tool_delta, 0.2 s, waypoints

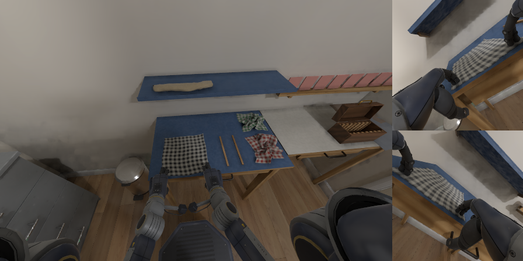R 52 645 256, -6 92 39, -13 -39 91, 70, tips 15 5 124, 24 90 125, 6 89 125, -10 40 66, -21 39 60. L -146 646 237, -3 90 43, 9 43 -90, 69, tips 15 -5 125, 24 -89 125, 6 -89 125, -10 -40 66, -21 -39 60. Base. Head -6 49. Camera 1443, 0 75 66, 100 0 0

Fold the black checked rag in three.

R501491500492500501501t500499500i500500500m500499500r500500500l500500500 L499505500504500504501t500501500i500500500m500501500l500500499 B500500500 E500500
